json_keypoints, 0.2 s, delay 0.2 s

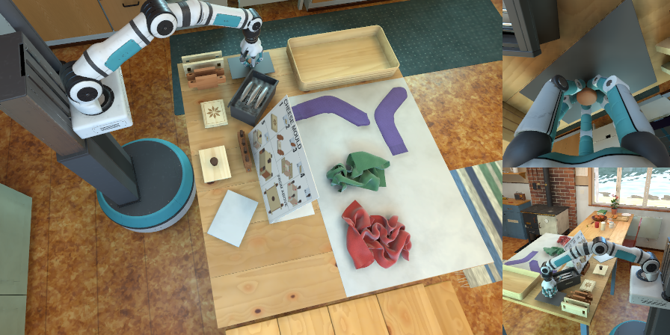R 748 148 49, 0 0 -100, 12 99 0, 17, tips 0 -16 146, 15 -5 146, 10 14 146, -10 13 147, -15 -5 146. Base. Camera 397 -846 1252, 14 36 -92, 95 -32 2
{"arm": {"points": [747.8, 147.9, 168.8, 746.1, 129.7, 48.7, 750.4, 166.4, 48.8], "thumb": [0.0, -15.7, 146.1], "index": [15.4, -5.2, 146.3], "middle": [10.3, 13.6, 146.3], "ring": [-9.8, 13.4, 146.7], "little": [-14.9, -5.0, 145.9]}, "base": [0.0, 0.0, 0.000]}

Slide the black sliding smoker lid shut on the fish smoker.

{"arm": {"points": [743.3, 150.0, 255.0, 741.7, 139.2, 135.0, 745.6, 160.8, 135.0], "thumb": [0.0, -3.6, 139.7], "index": [-1.6, 1.8, 135.3], "middle": [-1.7, -1.4, 135.3], "ring": [2.4, -2.8, 135.2], "little": [1.7, 0.6, 135.8]}, "base": [0.2, 0.0, 0.000]}
